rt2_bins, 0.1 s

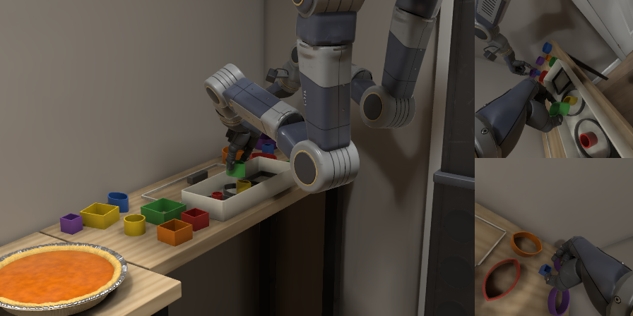R 535 -303 72, 0 1 -100, 99 -13 0, 17, tips 15 24 124, 15 69 126, 7 44 74, -10 40 66, -22 39 60. L 416 -4 88, 34 0 -94, 0 100 0, 14, tips 15 -26 124, 15 -65 126, 7 -45 62, -10 -43 56, -22 -42 51. Base. Camera -519 1290 611, 56 -77 -31, -81 -58 -1

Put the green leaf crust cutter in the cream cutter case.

0 128 126 124 128 129 127 209 128 128 128 128 128 128 128 128 128 128 128 128 128 128 128 127 123 127 128 128 127 254 128 128 128 128 128 128 128 128 128 128 128 128 128 128 128 128 128 128
